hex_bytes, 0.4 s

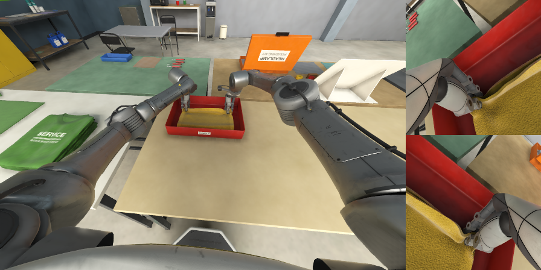R 156 542 677, -2 96 -27, 6 27 96, 2, tips 16 36 135, 29 52 135, 8 57 137, -11 54 131. L -105 542 699, -3 96 -26, -7 -27 -96, 2, tips 17 -39 135, 27 -56 136, 9 -58 137, -11 -54 131. Base. Head 6 49. Camera 576, 0 75 66, 100 0 0

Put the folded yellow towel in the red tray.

800800800800800800B3B7E76C48367F89148017FD8CE8067FF8AE7FE800800800800800800B117D89598357EC7107FE7FE74080A7FF75D7FE800800800800800
